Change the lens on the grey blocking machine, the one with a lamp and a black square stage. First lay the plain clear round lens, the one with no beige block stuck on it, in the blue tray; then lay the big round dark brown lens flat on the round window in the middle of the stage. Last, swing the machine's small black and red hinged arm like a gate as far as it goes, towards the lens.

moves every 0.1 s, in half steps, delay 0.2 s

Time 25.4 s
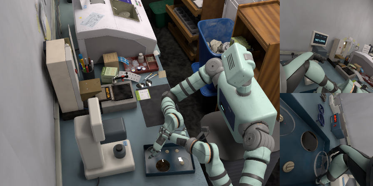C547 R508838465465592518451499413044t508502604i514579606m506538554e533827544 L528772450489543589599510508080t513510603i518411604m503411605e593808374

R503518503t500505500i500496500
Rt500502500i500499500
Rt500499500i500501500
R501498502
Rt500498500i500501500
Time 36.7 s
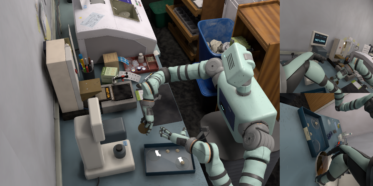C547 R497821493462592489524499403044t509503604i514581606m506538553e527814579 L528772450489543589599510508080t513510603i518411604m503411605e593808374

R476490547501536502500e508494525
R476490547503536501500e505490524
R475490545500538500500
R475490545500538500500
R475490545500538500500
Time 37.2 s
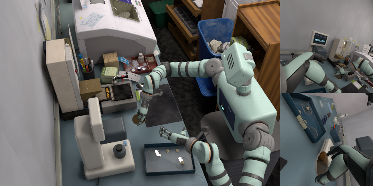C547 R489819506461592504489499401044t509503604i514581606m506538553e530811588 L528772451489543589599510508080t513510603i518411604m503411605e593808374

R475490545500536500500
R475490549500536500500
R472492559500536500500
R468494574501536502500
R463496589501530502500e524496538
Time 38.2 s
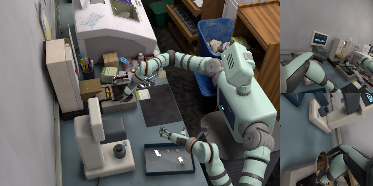C547 R472817543470592525434499425044t509503604i514581606m506538553e539805605 L528772451489544589599510508080t513510603i518411604m503411605e593808374

R492500538
R497496514
R501498502
hold
hold
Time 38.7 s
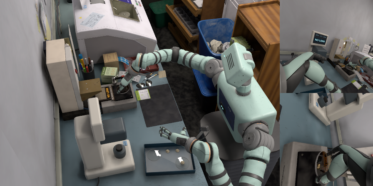C547 R468819558470592525433499425044t508503604i514581606m506538553e545804612 L528772451489544589599510508080t513510603i518411604m503411605e593808374

hold
hold
R503496497
hold
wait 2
R501510513
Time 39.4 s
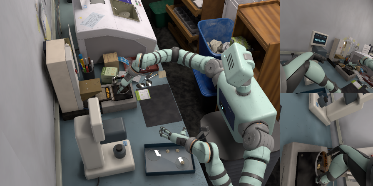C547 R468819558470592526433499426044t508503604i514581606m506538553e544804612 L528772451489544589599510508080t513510603i518411604m503411605e593808374

R497522525498500501500
R496528528
R496532521
R498526512500502500500
R502516504t501504500i500496500
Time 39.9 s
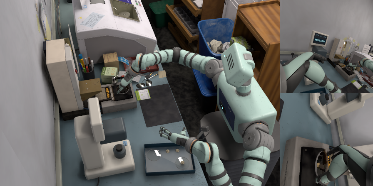C547 R467823562470592525433498425044t508503604i514581606m506538553e547807613 L528772451489544589599510508080t513510603i518411604m503411605e593808374

Rt500501500i500499500
Rt500499500i500501500
Rt500499500i500501500
R502498499t500498500i500502500
Rt500497500i500502500
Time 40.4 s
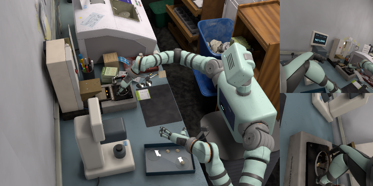C547 R466827563470592525433498426045t508502604i514582605m506538553e549809614 L528772451489544589599510508080t513510603i518411604m503411605e593808374

Rt501496501i501503500
Rt501496501
Ri501502500
hold
hold
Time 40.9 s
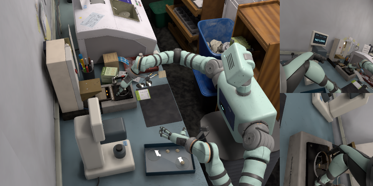C547 R466828563470592525433498426052t508497605i514585605m506538553e548809613 L528772451489544589599510508080t513510603i518411604m503411605e593808374

Rt500501500
R503494501
R503492501i500501500
R502490499t500499500m500500501
Rt502497500i499500500m500499504
Rt503497500m500499506
Rt504498500i499499500m500499506
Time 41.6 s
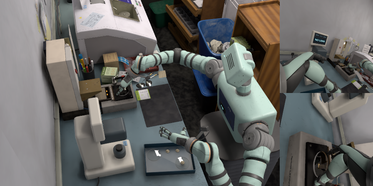C547 R466827563470592525433498426052t508497605i515586605m506538553e548808614 L528772451489544589599510508080t513510603i518411604m503411605e593808374

Rm500500505
R503494501i499500500
R503478501
R503458501498498501500t500497499i499502499
R499436507496498502500t500495499i500504499
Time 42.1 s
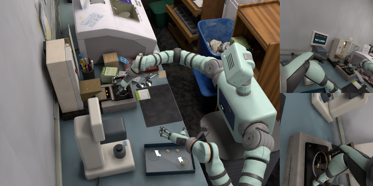C547 R466826563470592525433498426054t512494605i513585605m506537561e548808614 L528772451489544589599510508080t513510603i518411604m503411605e593808374

R493426516492498506500e494476500
R484442530482494509500e506498504
R479462543476490514500e516518508
R476474551475490517500
R475480549475490517500
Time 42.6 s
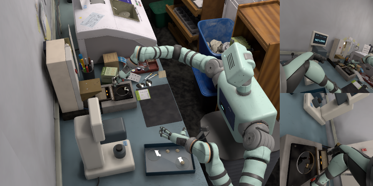C547 R464812566466592517435490425060t512490603i513588604m506537562e548803615 L528772450489544589599510508080t513510603i518411604m503411605e593808374

R479500539477492514500
R485520528485494511500
R493530514492496506500
R502532504
R504520500
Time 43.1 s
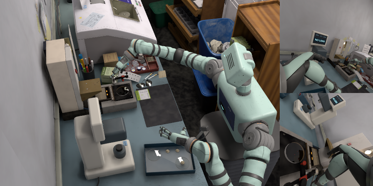C547 R457810577453588494445465424060t512489603i513588604m506537562e552811615 L528772451489544589599510508080t513510603i518411604m503411605e593808374

hold
R502498499
hold
hold
hold
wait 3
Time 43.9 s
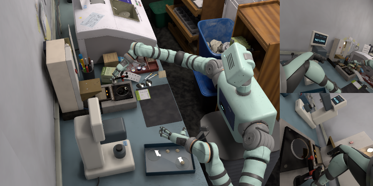C547 R457815578453588492446464424060t512489603i513588604m506537562e553815615 L528772451489544589599510508080t513510603i518411604m503411605e593808374

hold
R503496497
R509496485
R513496473
R513496464
R511496459t504502501
R508496456t508505503
R503494454t510507504
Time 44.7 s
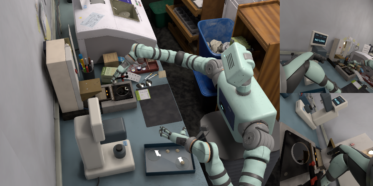C547 R459815574453588492446464424064t506486601i513588604m506537562e554815615 L528772451489544589599510508080t513510603i518411604m503411605e593808374

R494494455t512509504
R489496457t512511505
R484496461t512512505e475510471
R482496466t510514505
R489498479t509516505
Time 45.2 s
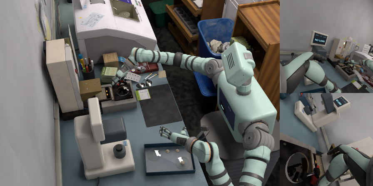C547 R458815564453588493446464424067t510483600i513588604m506537562e550815611 L528772451489544589599510508080t513510603i518411604m503411605e593808374

R497498488t506516505
Rt503516505
Rt501517505
R501498493t501518505
R512496504t500519505
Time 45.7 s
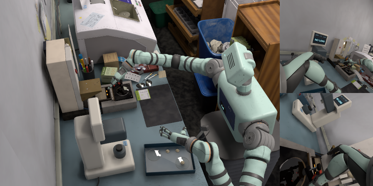C547 R455815560453588493446464424065t518485602i513588604m506537562e547816608 L528772451489544589599510508080t513510603i518411604m503411605e593808374

R521486515t500519505
R521454515t499515504
R523424508t498510502
R543416504t497499500
R564420504t497489497
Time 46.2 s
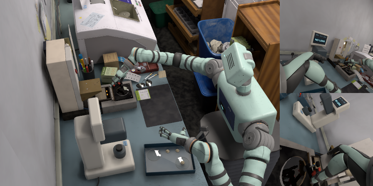C547 R458811563453588492446464424050t517499606i513588604m506537562e549814612 L528772451489544589599510508080t513510603i518411604m503411605e593808374

R579428502t498487497 L504496500
R585436502e537462537
R585440502e540466533
R580446500e537464528
R563456500e527470519
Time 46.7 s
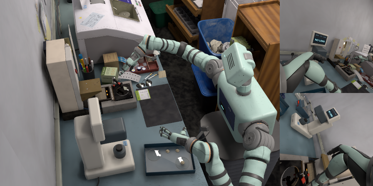C547 R473793564452588493445464424057t513493604i513588604m506537562e556801621 L528772451489544589599510507080t513510603i518411604m503411605e593808374

R546468501t500499500
R524482501
hold
hold
hold
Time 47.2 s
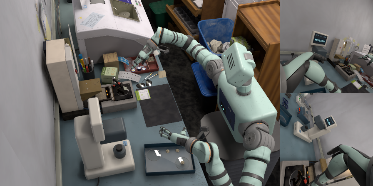C547 R490781564452588492446464424060t513489603i513588604m506537562e563794626 L528772451489544589599510508080t513510603i518411604m503411605e593808374

R504496498
hold
hold
hold
hold
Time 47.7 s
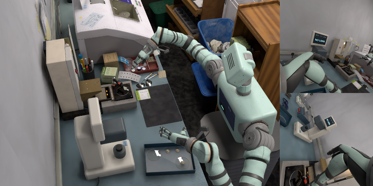C547 R490781564453588492446464424060t513489603i513588604m506537562e563794626 L528772451489544589599510508080t513510603i518411604m503411605e593808374

hold
hold
hold
hold
hold
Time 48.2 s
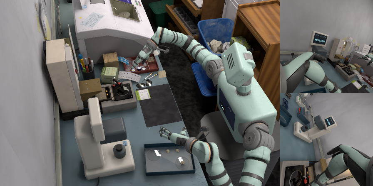C547 R490781564453588492446464424060t513489603i513588604m506537562e563794626 L528772451489544589599510508080t513510603i518411604m503411605e593808374

done
